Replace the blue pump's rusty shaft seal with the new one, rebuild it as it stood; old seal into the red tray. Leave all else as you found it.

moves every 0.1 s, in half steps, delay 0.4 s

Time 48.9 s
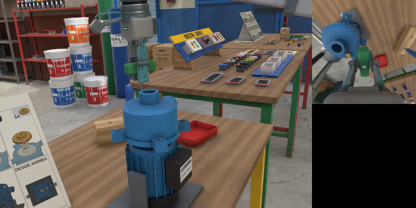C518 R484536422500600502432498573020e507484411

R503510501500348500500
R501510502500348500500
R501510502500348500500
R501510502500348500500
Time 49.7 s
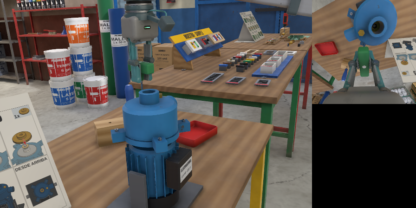C518 R485536422497600500441498419020e509484412

R498508504500348500500
R498508504500348500500
R497506502500348500500
R497506502500348500500
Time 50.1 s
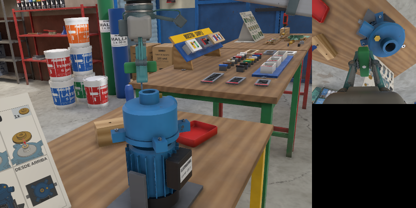C518 R485536422499600498525498403020e508484414

R496506500500348500500
R496506500500348500500
R496504500500348500500
R497504499500350500500
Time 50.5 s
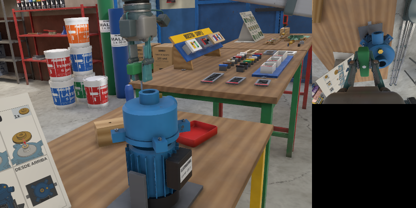C518 R485536423501600497591498458020e507484415

R497504499500364500500
R497502499500382500500
R497494499500422500500
R500486500500466500500
